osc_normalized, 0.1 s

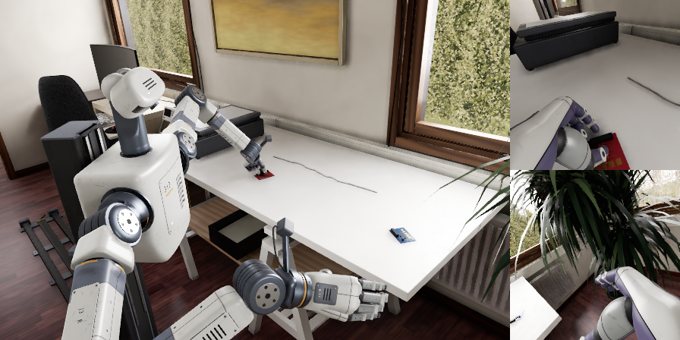R 565 -256 995, 31 76 -57, 94 -35 5, 96, tips 15 -12 123, 21 106 124, 4 106 125, -13 107 122, -28 104 102. L 263 759 757, 38 28 -88, 60 -80 0, 13, tips 17 -27 124, 15 -65 125, 7 -43 71, -10 -41 63, -22 -39 58. Base. Camera 493 -858 1526, -15 89 -42, 99 13 -7

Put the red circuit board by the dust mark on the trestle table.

[0.000, 0.000, 0.000, 0.000, 0.000, 0.000, -1.00, 0.000, 0.000, 0.000, 0.000, 0.000, 0.000, 0.000, 0.000, 0.000, 0.000, 0.000, 0.000, 0.000, 0.000, 0.000, 0.002, -0.006, 0.046, 0.000, 0.000, 0.000, 0.62, 0.000, 0.000, 0.000, 0.000, 0.000, 0.000, -0.006, -0.001, 0.002, 0.000, -0.002, 0.006, 0.000, 0.000, 0.000, 0.000, 0.000, 0.000]
